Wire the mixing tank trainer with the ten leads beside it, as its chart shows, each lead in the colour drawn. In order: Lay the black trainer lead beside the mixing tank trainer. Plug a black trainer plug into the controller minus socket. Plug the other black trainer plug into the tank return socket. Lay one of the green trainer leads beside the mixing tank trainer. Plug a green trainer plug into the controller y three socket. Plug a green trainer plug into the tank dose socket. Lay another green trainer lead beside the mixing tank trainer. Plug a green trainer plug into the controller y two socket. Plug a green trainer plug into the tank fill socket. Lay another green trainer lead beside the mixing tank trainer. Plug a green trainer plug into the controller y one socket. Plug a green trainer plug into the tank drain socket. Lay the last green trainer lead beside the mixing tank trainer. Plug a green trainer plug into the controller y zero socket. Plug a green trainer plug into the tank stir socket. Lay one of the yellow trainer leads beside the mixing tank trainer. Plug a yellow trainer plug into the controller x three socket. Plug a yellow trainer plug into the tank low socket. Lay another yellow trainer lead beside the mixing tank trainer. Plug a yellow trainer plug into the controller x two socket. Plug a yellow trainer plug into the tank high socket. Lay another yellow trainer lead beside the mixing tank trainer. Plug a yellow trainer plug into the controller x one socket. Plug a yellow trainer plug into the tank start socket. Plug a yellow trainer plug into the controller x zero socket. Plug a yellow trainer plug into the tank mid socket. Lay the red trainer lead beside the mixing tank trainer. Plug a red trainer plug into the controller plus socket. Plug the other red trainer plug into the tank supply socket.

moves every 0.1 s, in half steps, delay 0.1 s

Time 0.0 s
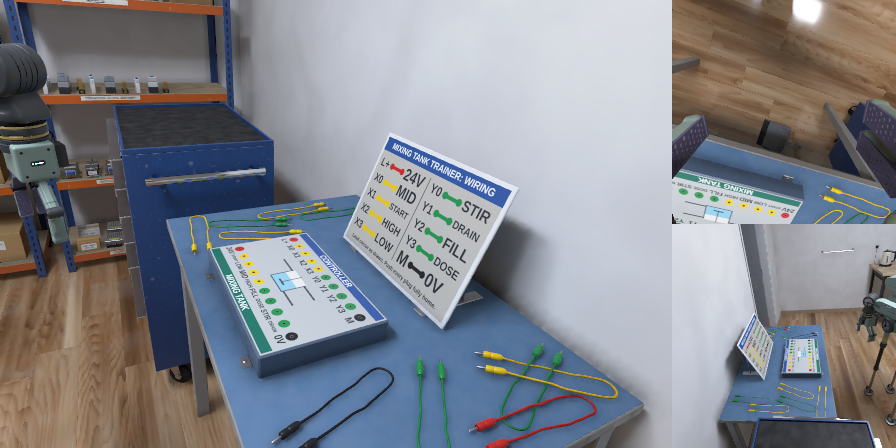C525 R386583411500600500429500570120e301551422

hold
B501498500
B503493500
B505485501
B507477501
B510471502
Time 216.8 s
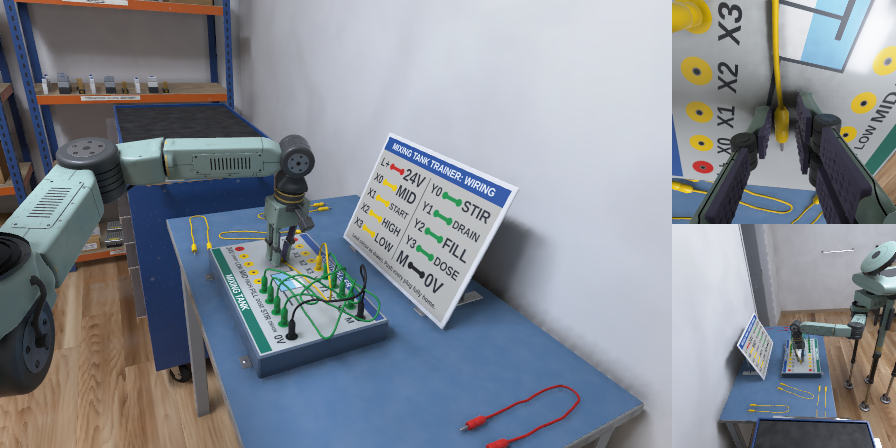C525 R476622466487598511422496438021e398565431

hold
hold
hold
hold
hold
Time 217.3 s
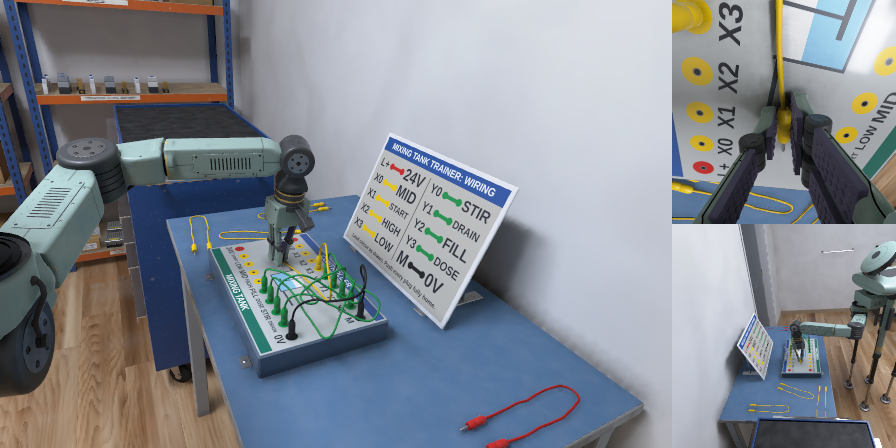C525 R476622466487599511422496438011e398565431

hold
R500500500
R500488500
R500472500501498497500
R496458502498492481500
R492454501493484464500
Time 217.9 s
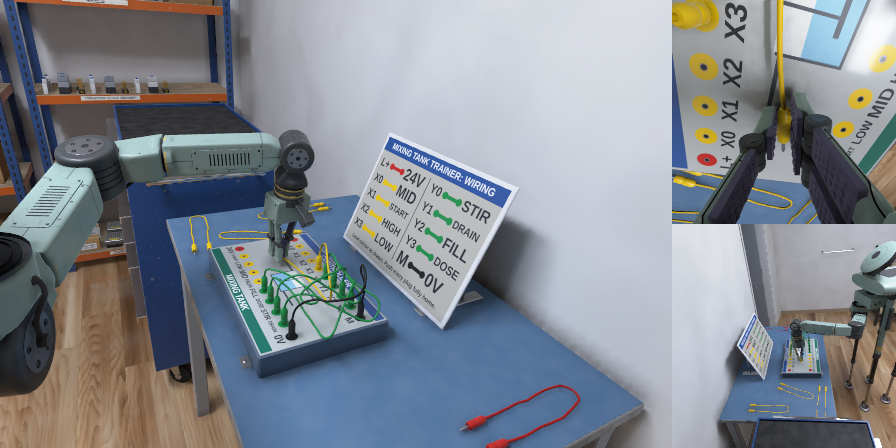C525 R476618466489599511422498437011e398564431

R487458501489478450500
R486462502486476443500
R480470500483476442500
R473476499479476442500e401584474
R467482499474476441500
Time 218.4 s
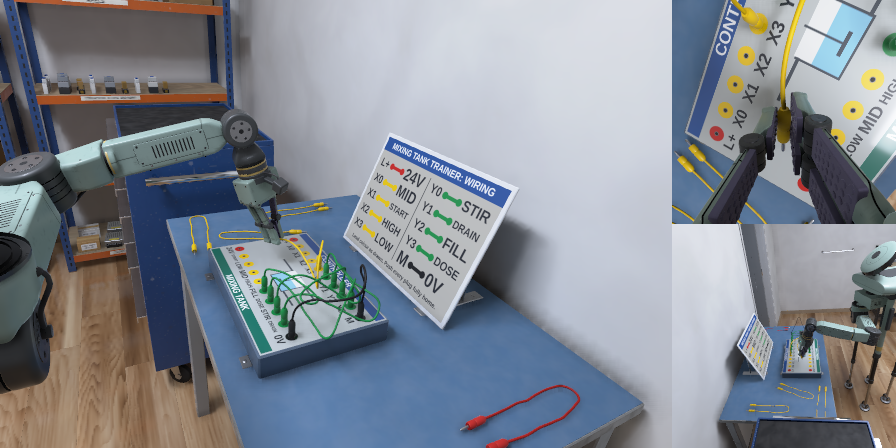C525 R472608466533594503442523422011e376572427

R461488500472478442500
R458494499471480443500
R460500498469484444500
R462502497466486447500
R462504497463488446500
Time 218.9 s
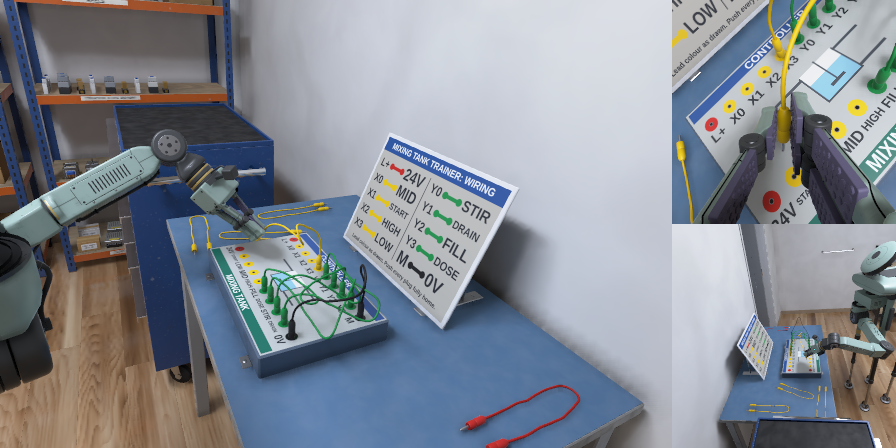C525 R462606465576564493471524407011e355600415

R462506497461490447500
R463508496462494449500
R470522491467496455500
R484534488475498467500
R503536488486500482500
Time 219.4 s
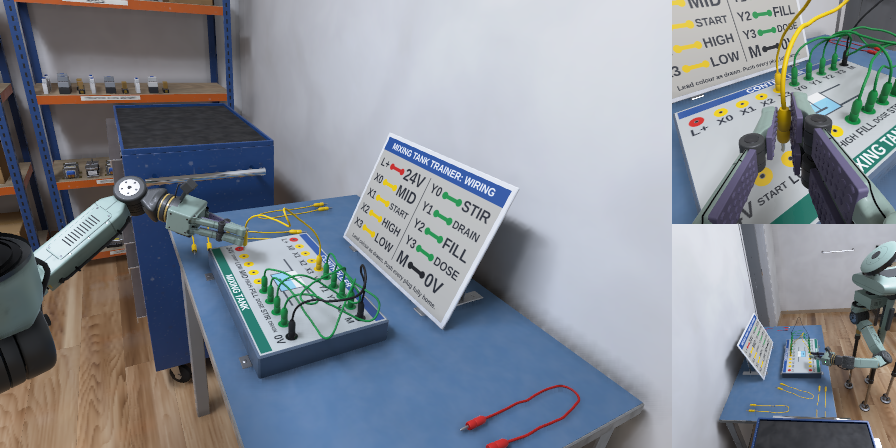C525 R453609463597521486485503401011e353629400

R516526493
R515516495
R506506499
hold
hold
hold
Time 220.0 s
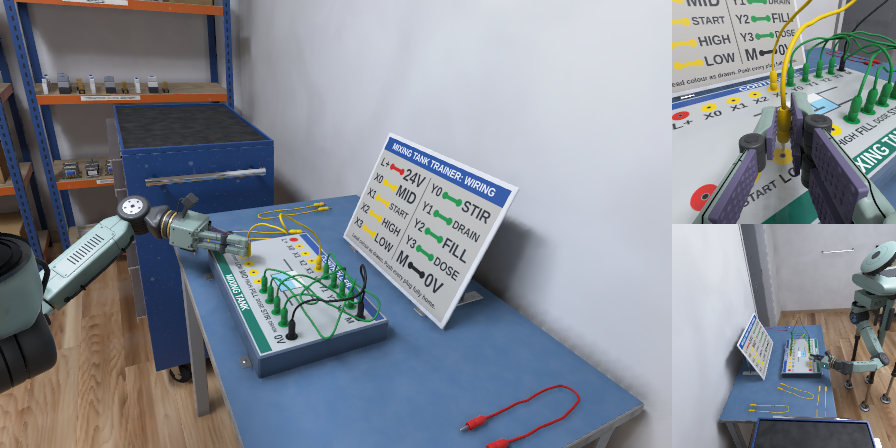C525 R455614462598516485485500401011e356636396

hold
hold
R500502500498500501500
R500506500
R501508502
R501510502
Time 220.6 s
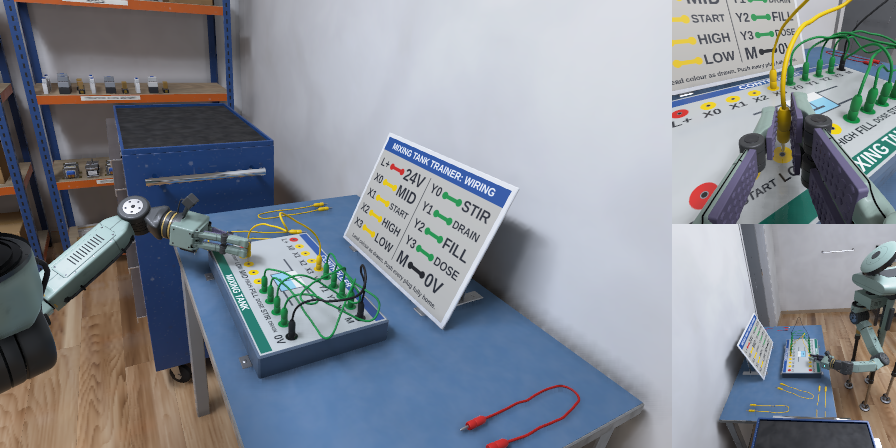C525 R455614462597516485485499401011e356636396

R500512500
R500514500
R500510500
R500506500
hold
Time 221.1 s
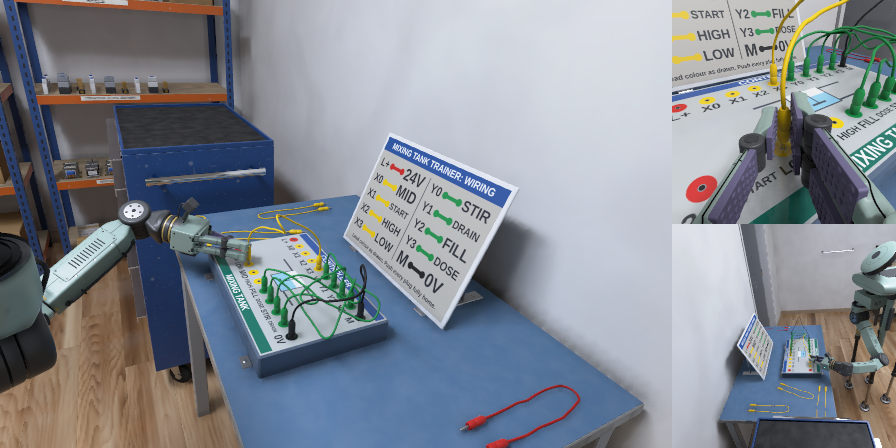C525 R455617462598516485485499401011e356637396

hold
R502514499499500503500
R502526499501500506500
R502530499
R502528499501502506500
R502524499
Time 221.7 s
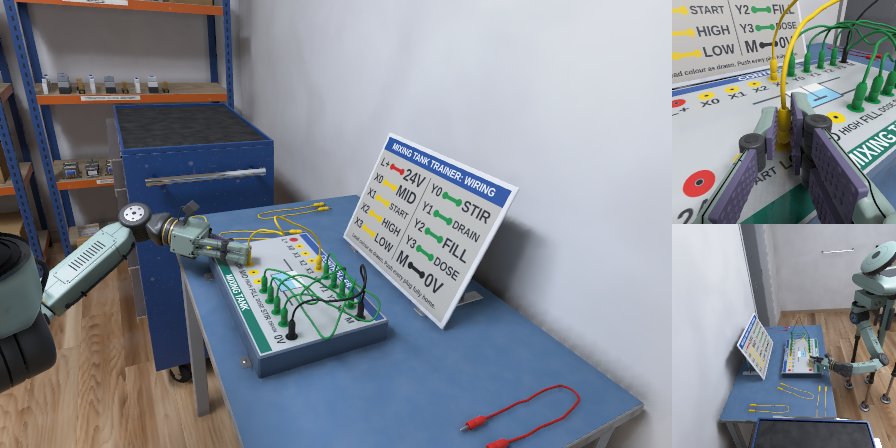C525 R455619462598516485485500401011e357638395

hold
hold
R502510499500500504500
R500500500498500501500
R500498500
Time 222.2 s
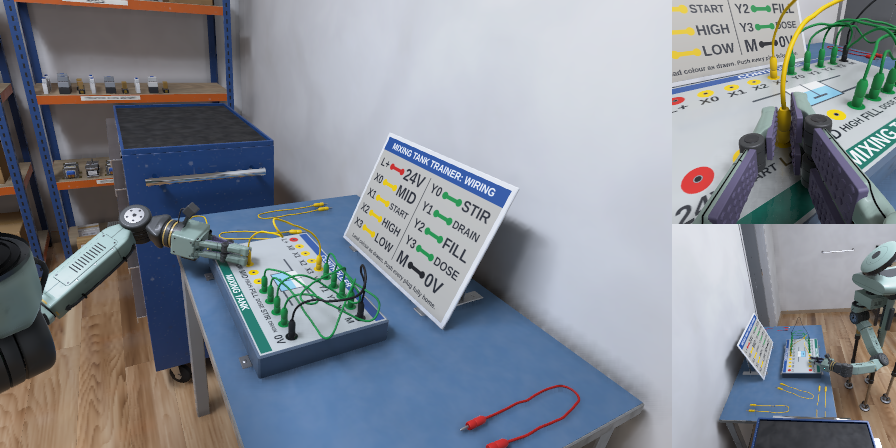C525 R455620462598516485485500401011e357639395

R500498500500502500514
hold
R500498500500500500500
hold
hold
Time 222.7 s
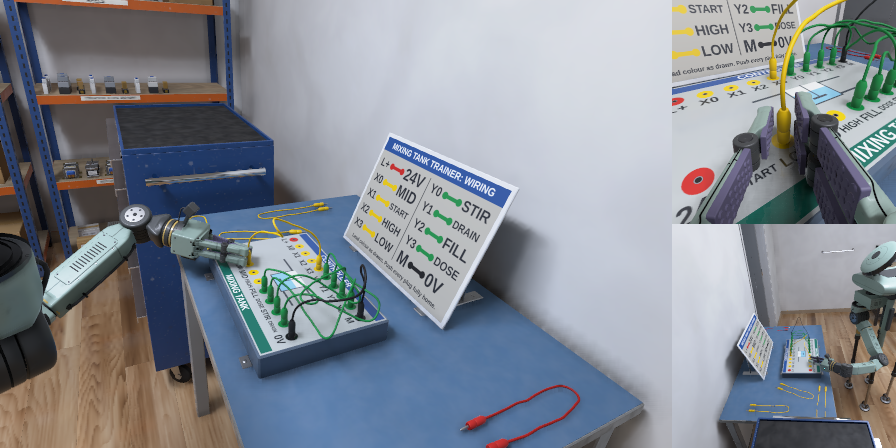C525 R455619462598516484484499401022e357639395

hold
R496500500
R484496503
R472486506
R473452508507502506500
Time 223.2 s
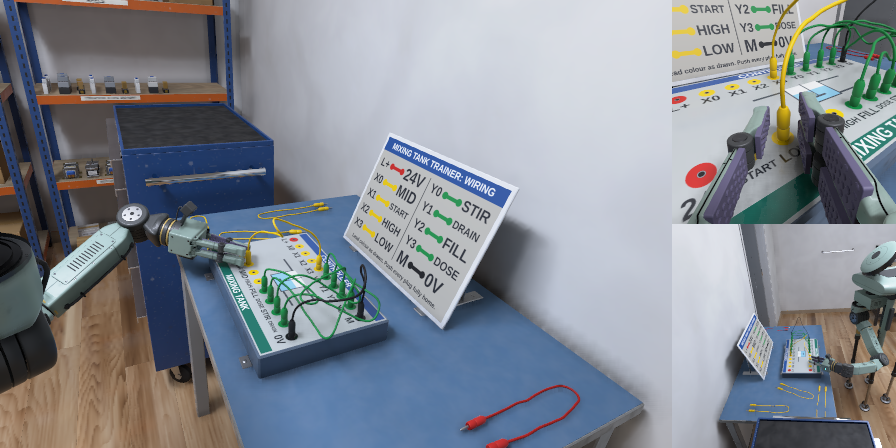C525 R453619462598516485484499401025e356638395

R482418508515504513500
R504400505528506523500
R525400502538510531500e484378564
R537400499544514535500
R539400498543516538500
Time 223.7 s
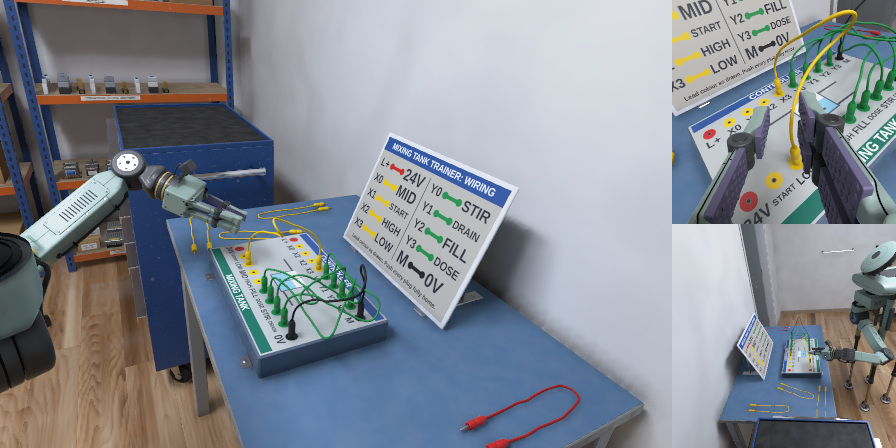C525 R453597464591538485477517404025e351619405

R541404499540518537500
R545402498540522537500
R543406499535522535500
R540412498529520531500
R530432500520514520500
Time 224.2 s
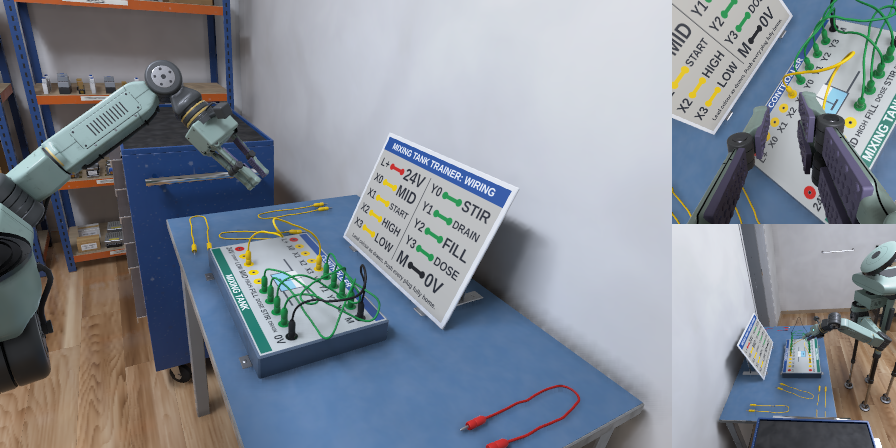C525 R464571464570571488451536421025e362581421

R522454499510506509500
R509478500503502503500
hold
R500500500
hold
hold
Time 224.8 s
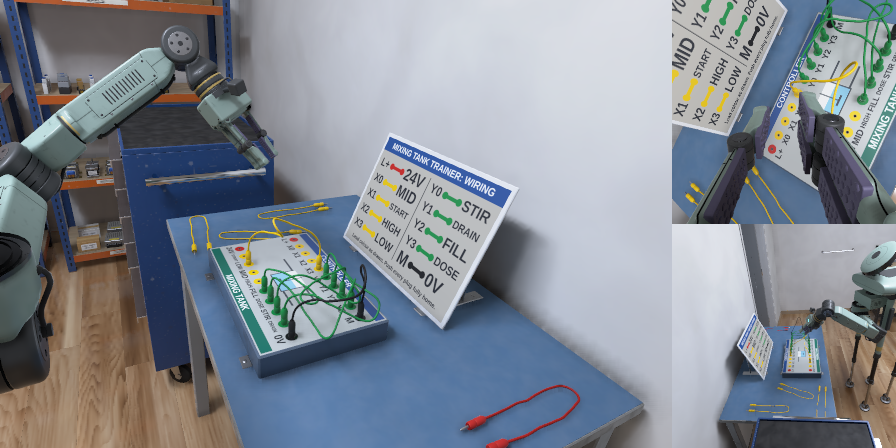C525 R468562463564576490444537426025e370568424

B500503500
B499507500
B499512500
B499517500
B499521500
B498525500
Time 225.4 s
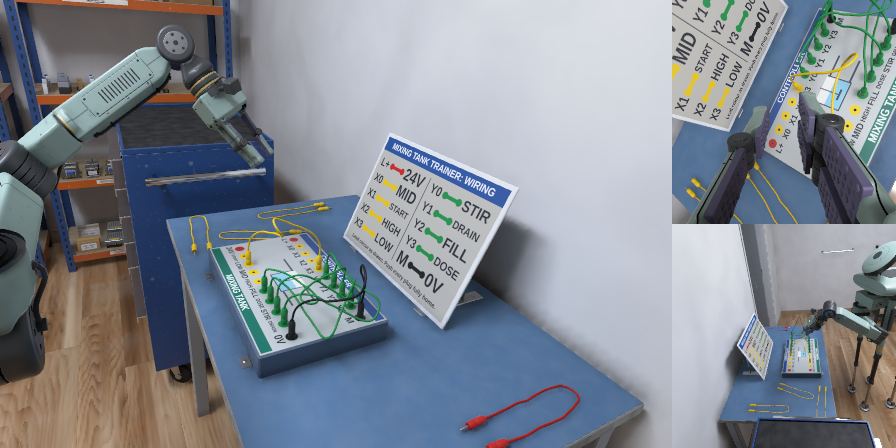C525 R464562466564576490444537426025e367568426

B498529500
B498533500
B497536500
B497539500
B497541500
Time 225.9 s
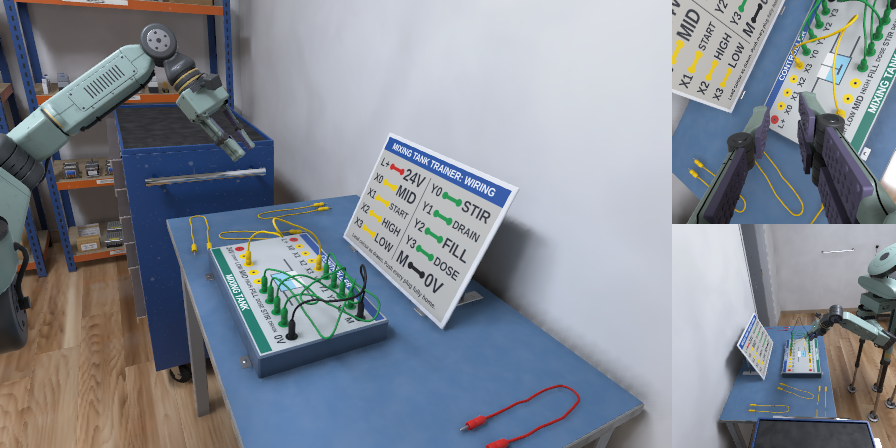C525 R452563477564576490444537426025e354568437

B497543500
B497545499
B497544499
B497544500
B497544500
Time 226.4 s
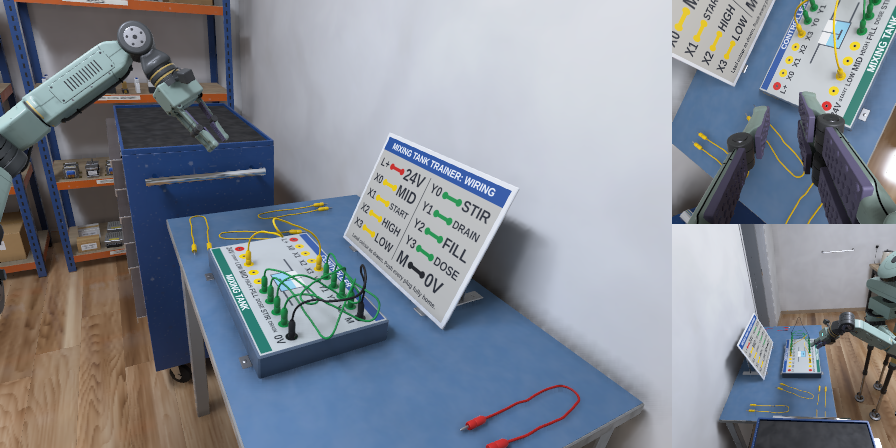C525 R435562491564576490444537426025e337568452

B497543500
B497541500
B497539500
B497536500
B498533500
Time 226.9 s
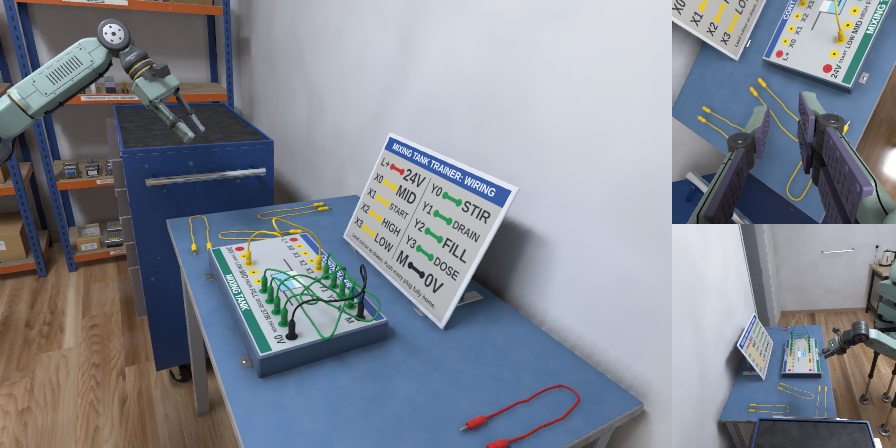C525 R418563506564576490444537426025e320568466

B498530500
B498526500
B498522500
B499517500
B499512500
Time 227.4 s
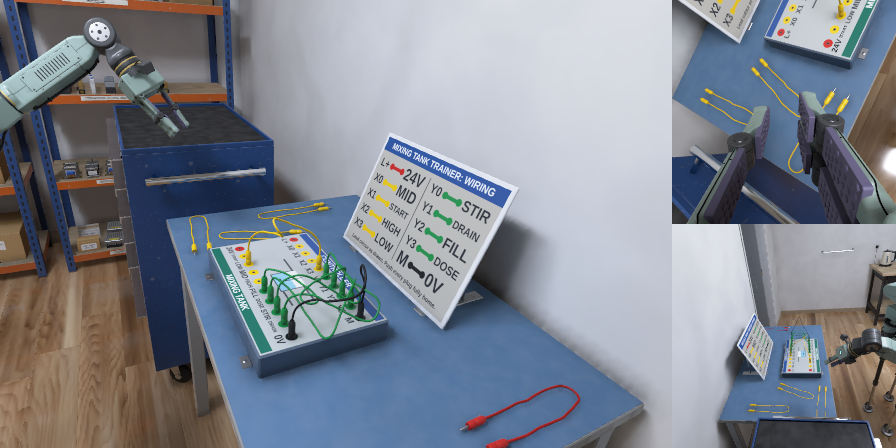C525 R406563516564576490444537426025e309568476

B500507500
hold
hold
hold
R500500500
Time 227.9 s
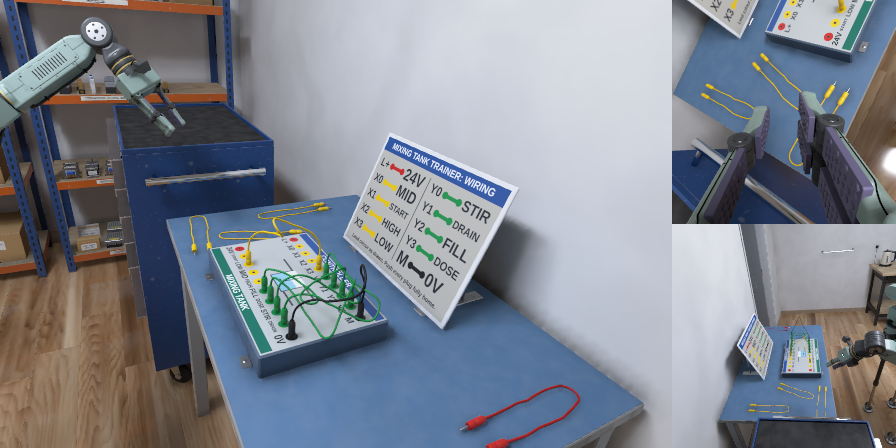C525 R404563518564576490444537426025e306568478

hold
hold
R500502500
R504512500
R512528501502502504500
R524554500510510513500
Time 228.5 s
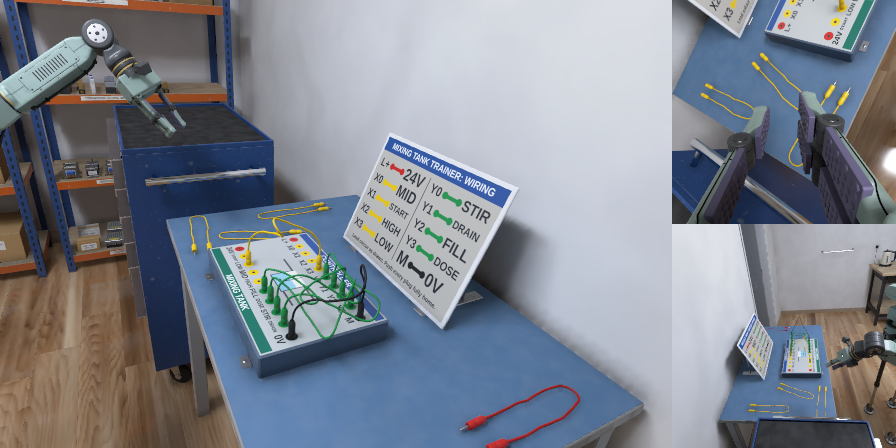C525 R404564518564576490444537426025e306568479

R537578499519518522500
R545598498523526533500
R548606499526532539492
R549608498526536543500
R549608498521538543500
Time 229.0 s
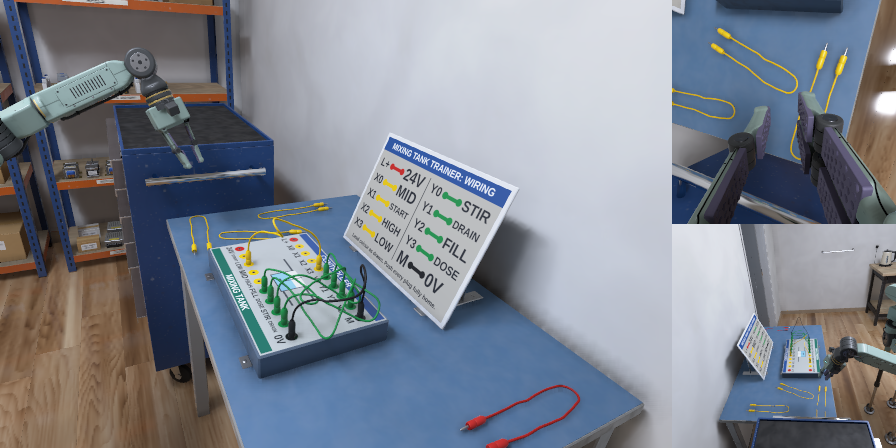C525 R415587518540592493421530447021e316569483

R550610495519538544500
R547610497517538543500
R540602498511530535500
R532592499506520524500
R517566499505510511500
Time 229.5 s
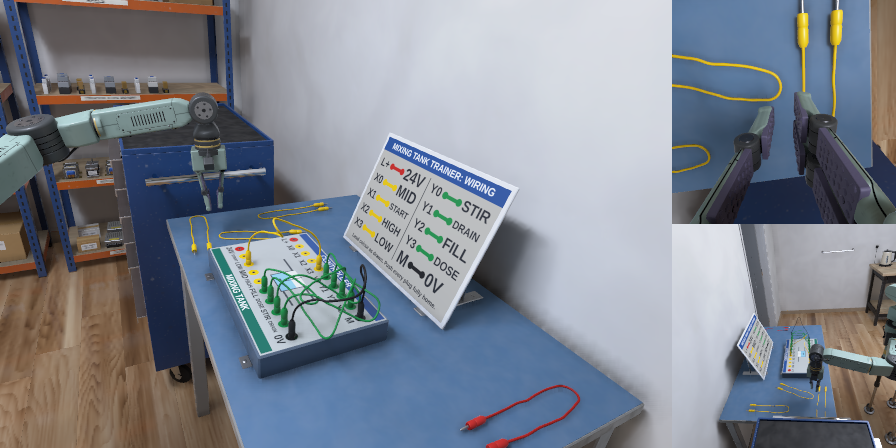C525 R427616518503600499402502478017e340569487

R508542499
R502518499
R500506500
hold
hold
R500512500
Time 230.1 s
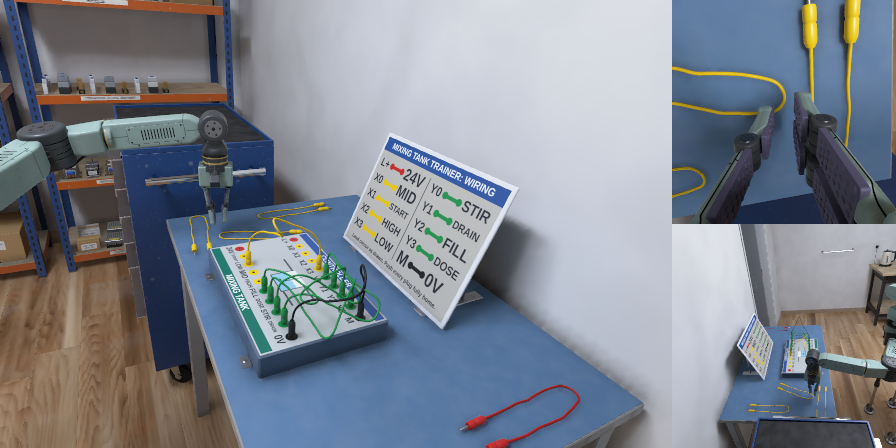C525 R429624518500600500402500481017e344573488

R501524497
R501540497497500499500
R500548500
R500544500
R500530500
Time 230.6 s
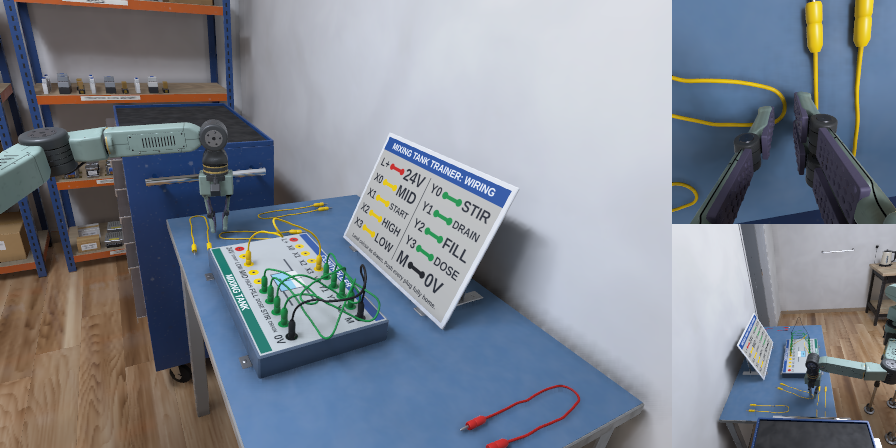C525 R429631518500600499402500481017e343577488

R500512500
R500504500500500500483
hold
hold
hold
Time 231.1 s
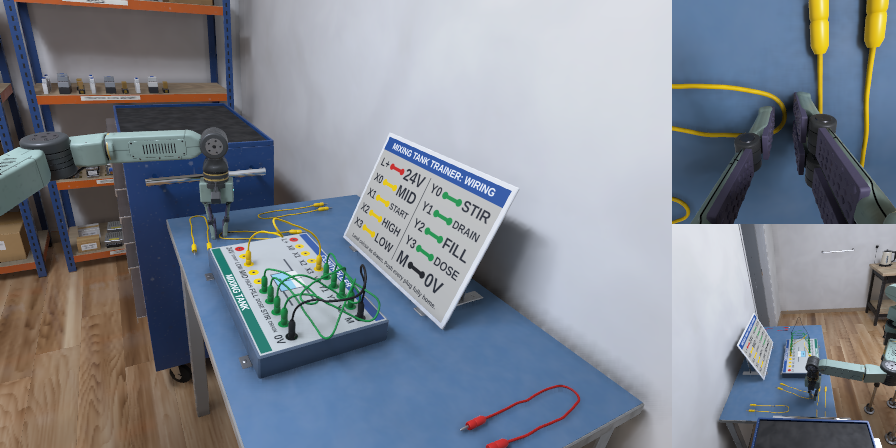C525 R429635518500600499402500481014e343578488

hold
hold
hold
hold
hold
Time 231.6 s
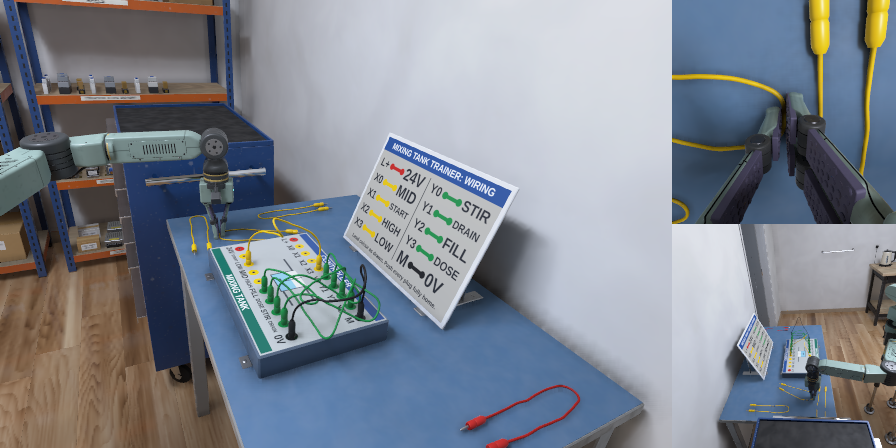C525 R429635518500600499402500481003e343579488

hold
hold
R502492499
R506482499
R512462501
R514444502500498500500
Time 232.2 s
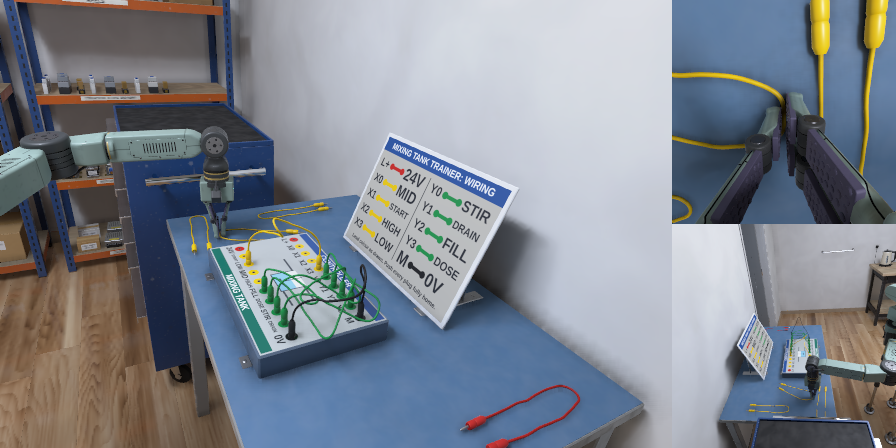C525 R429633518500600499402500481003e344578488

R523428503500490500500
R534418503500482500500
R547406503502468499500
R562398506503456497500
R575404506506450489500
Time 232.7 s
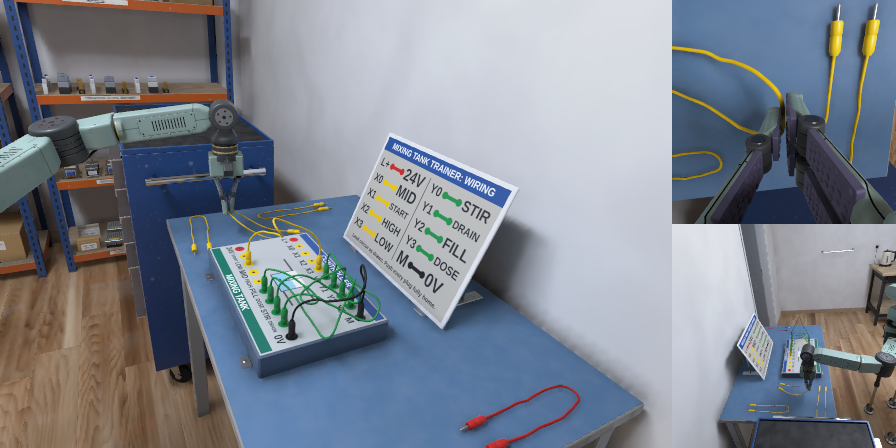C525 R437614519501600499405501468003e353568486

R586410508507450482500
R595414508508448473500
R597416508508450468500
R579416511506450464500
R556418517505450461500
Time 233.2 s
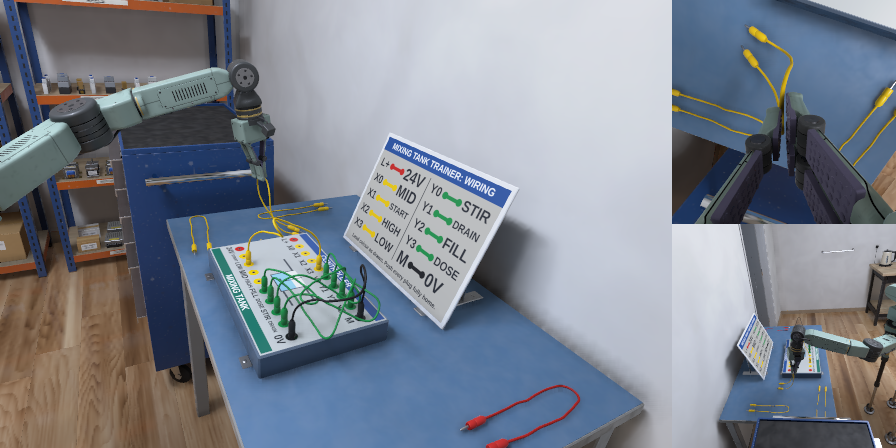C525 R457592521515599506428515432003e371557480

R524432529500450465500
R495452537494454472500
R465462546490454476500
R439466546486454478500
R421492544482454488500
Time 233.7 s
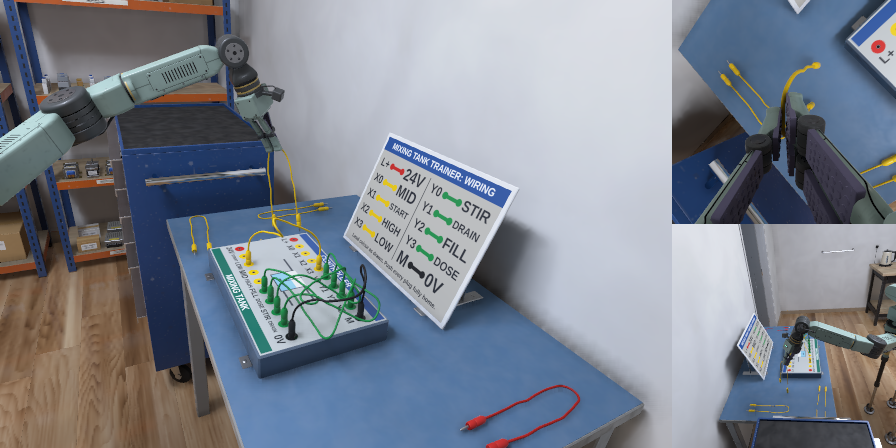C525 R465574527537591518471530409003e365552480

R413522536478454499500
R429542512476456506500
R448548481476460510500
R467552455481474517500
R480558439485488522500
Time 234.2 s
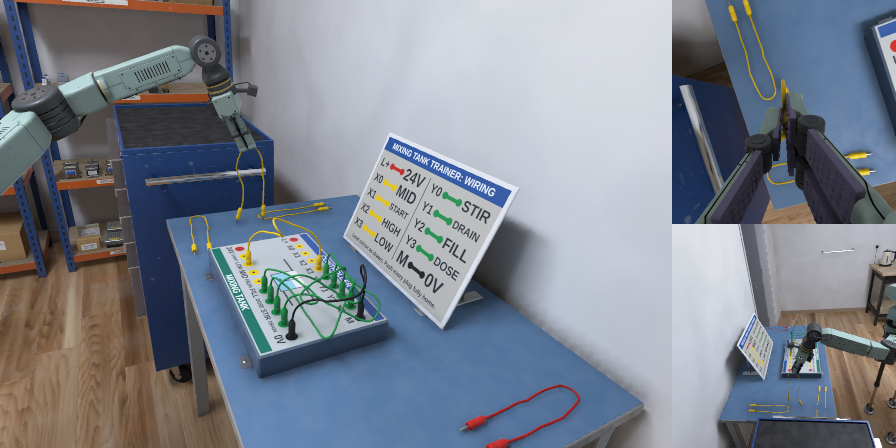C525 R445578533533593517516512402003e350553483

R498560416486496524500
R516560392486498524500
R525560382488500523500
R526560381490502522500
R523562389490502517500
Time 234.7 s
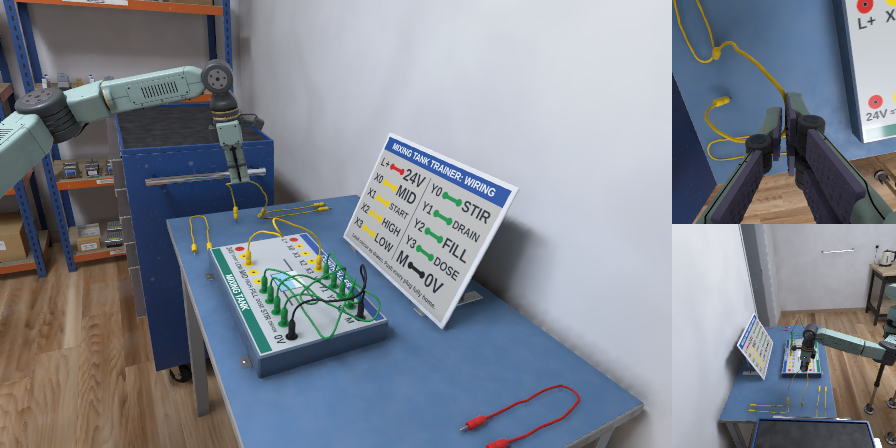C525 R446594510513599507520504402003e352555483

R522562396491500515500
R517558410492500512500
R514550426495500509500
R511542445
R509536457
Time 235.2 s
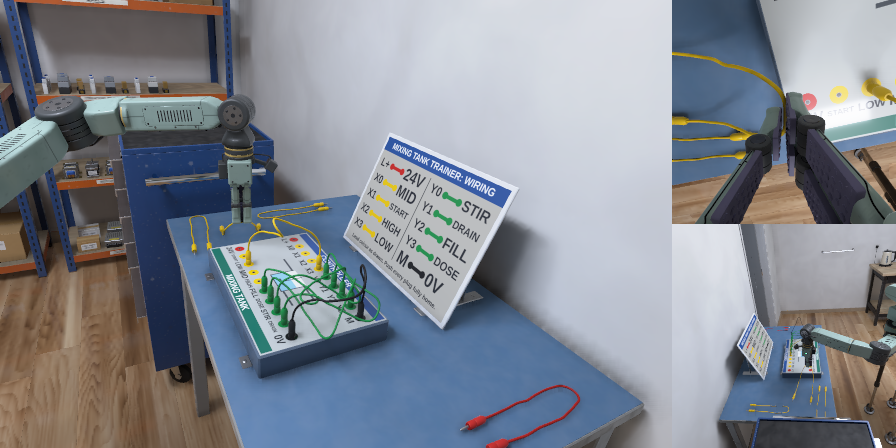C525 R451608486501600501520501402003e361558483

R507524471
R504514483500500500522
R501506493
hold
R500500500
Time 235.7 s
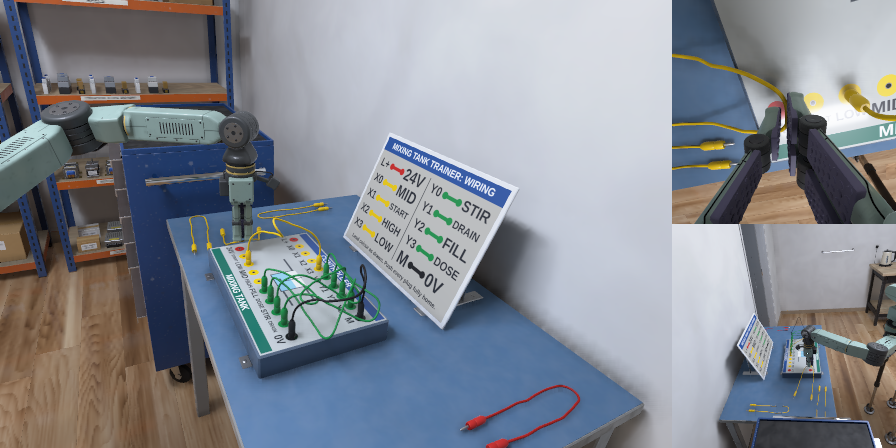C525 R453615477500600501520501402007e363560483

hold
hold
hold
hold
R501498517500504500500
R504494533500512500500
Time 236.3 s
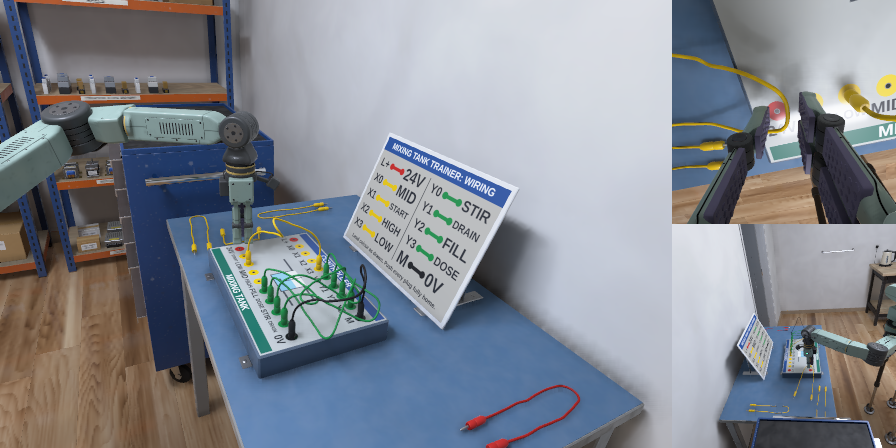C525 R453615477500600500520500402025e363560483

R504492549503532503500
R505492552505550507500
R506492559506562508500
R506494563506568508500
R506496563506568508500
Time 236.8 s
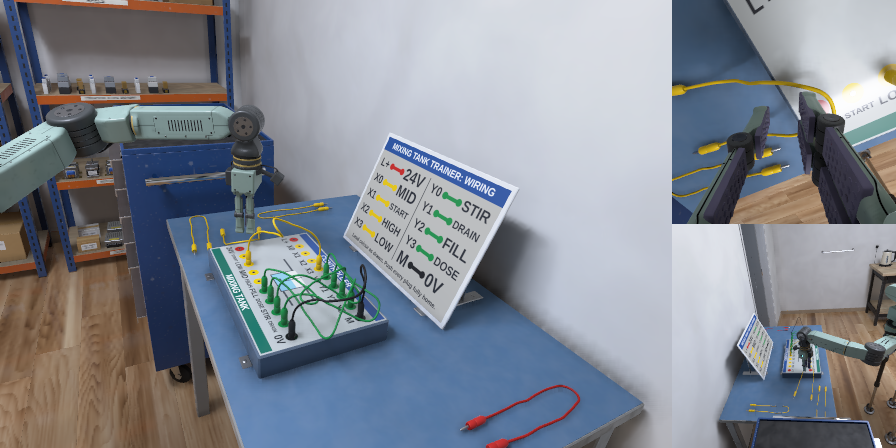C525 R454613490496600503486503401025e366561483

R507498565506570508500
R508504562505570511500
R506508563503570512500
R505510561503568512500
R505514561504566514500
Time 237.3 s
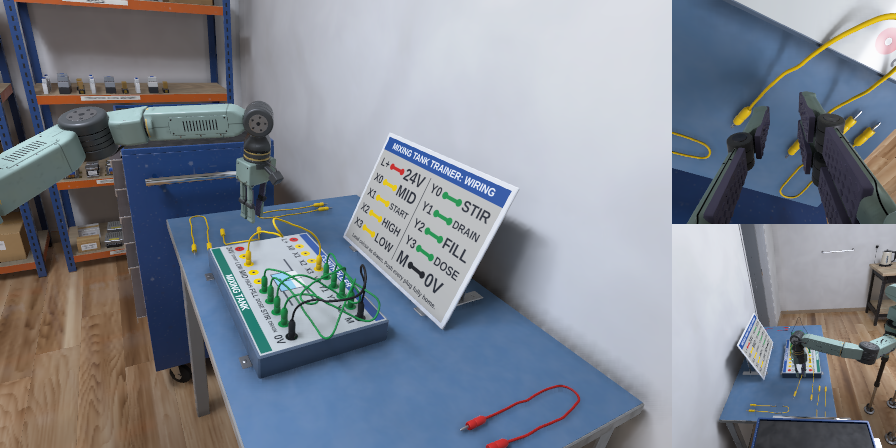C525 R455614506492599510430501429025e372563481

R506522563504564514500
R508530562501554513500
R504536544501532508500
R503536523
R501524508
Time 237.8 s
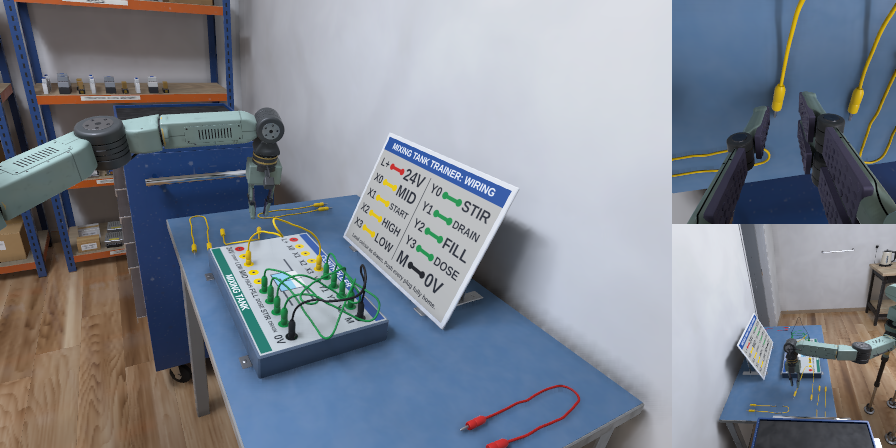C525 R456620522487598516405492470025e380567479

hold
hold
R500500500
R500502500499502498500
R498510501497506497500
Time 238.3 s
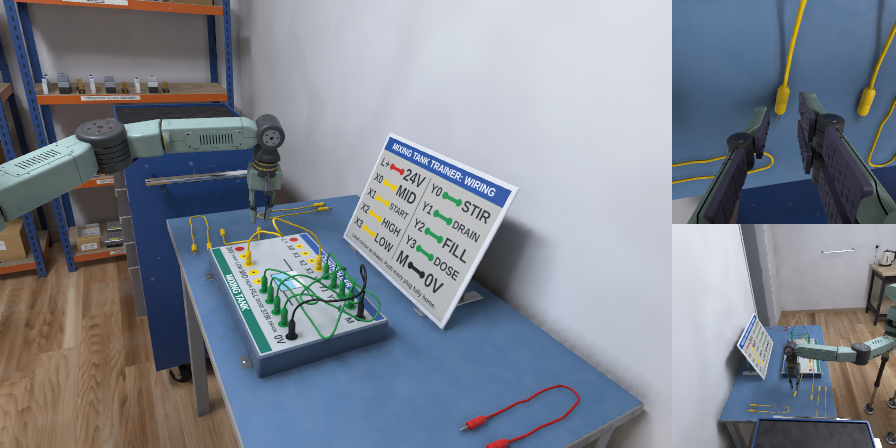C525 R456623523487598517405493471025e380568480

R498522501493510499500
R496538502488516497500
R496548500485520496500
R496544500489514496500
R500532500496506500500
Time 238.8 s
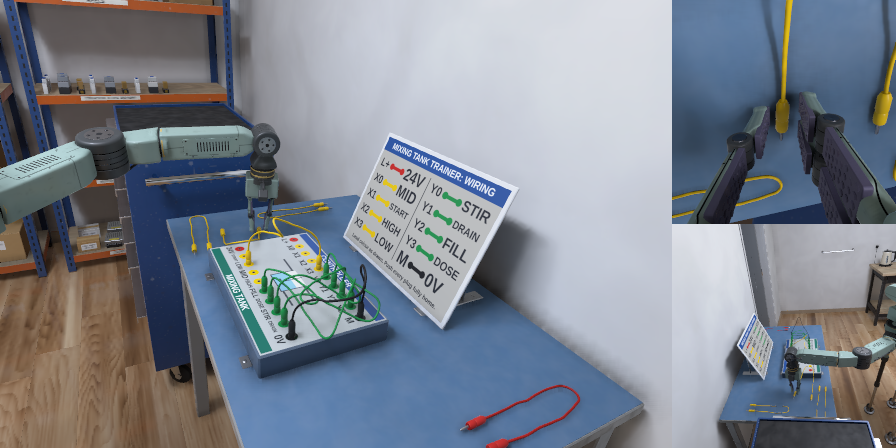C525 R455630523491599510402493482025e377573481

R500518500
R500506500500500500475
hold
hold
hold
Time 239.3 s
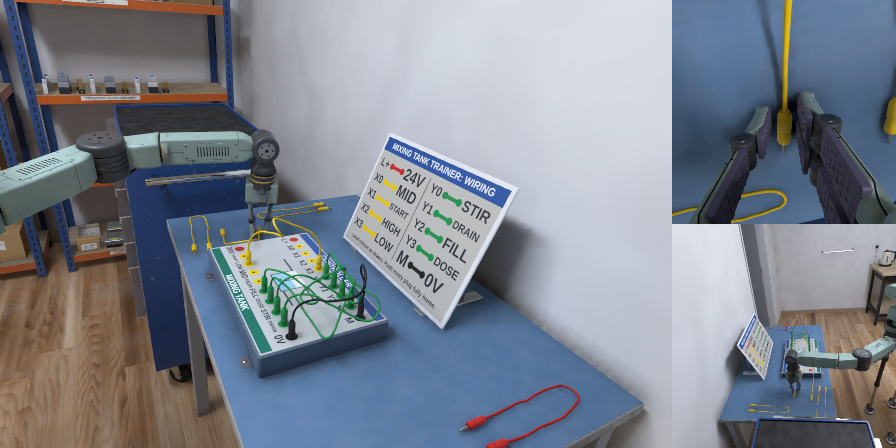C525 R456634523493599508401494485022e377575482

hold
hold
hold
hold
hold
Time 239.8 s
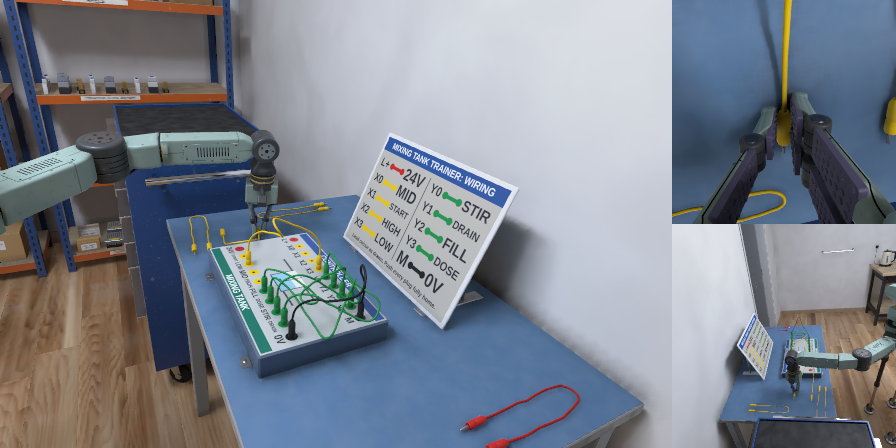C525 R455634523492599508401494485011e377575482

hold
R500496500
R500482500
R500464500499498498500
R502436495494490487500
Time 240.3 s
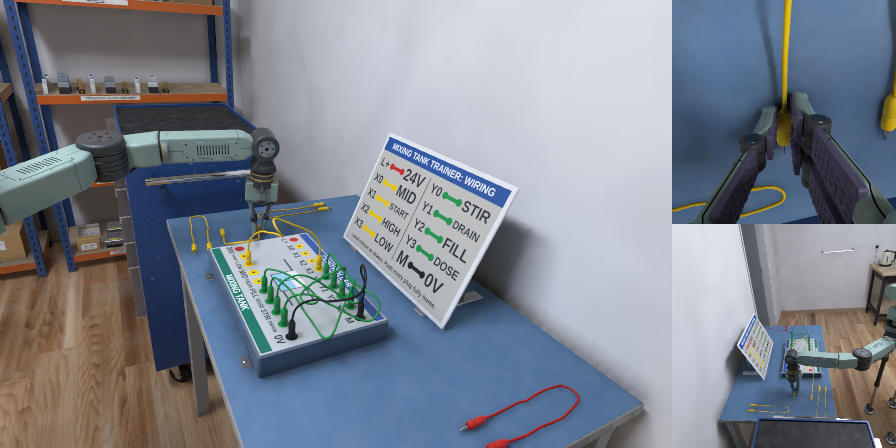C525 R455632523492599508401494485011e377574482

R505416487488480473500
R515418469480472459500
R524438455473466453500
R530452445466464452500
R532460438461464452500
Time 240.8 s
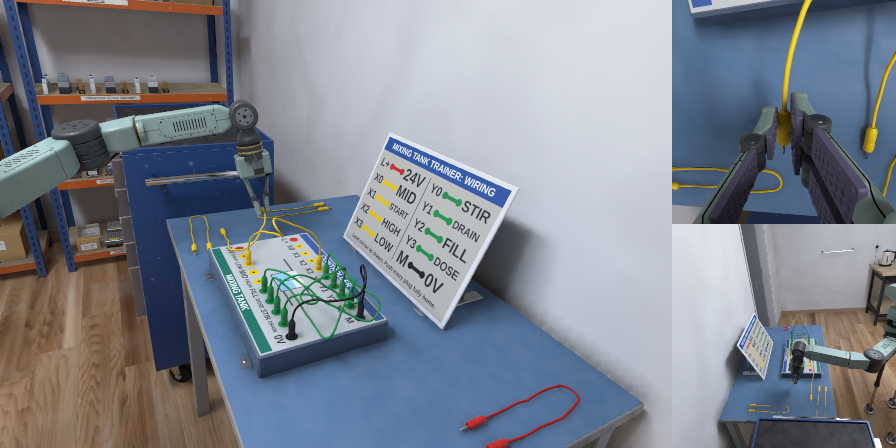C525 R459614516523597496409519462011e365570485

R536468432457466451500
R537476431456468454500
R540484428452470456500
R539488426448472457500e457600501
R542494427445476459500
